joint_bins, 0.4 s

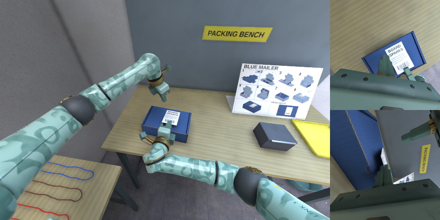R joints 51 -1 -89 84 2 -111 40, 525 56 954, 98 -10 -18, 17 -3 98, 0. L joints 77 18 -60 67 97 -104 28, 626 100 1023, 22 -22 -95, -72 -70 -1, 0. Torso joints 364. Base. Head 9 43. Camera 139 14 1406, 72 12 -68, 16 -99 0

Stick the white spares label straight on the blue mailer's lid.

126 126 129 127 127 125 128 0 115 105 120 109 101 154 121 0 128 128 128 128 128 128
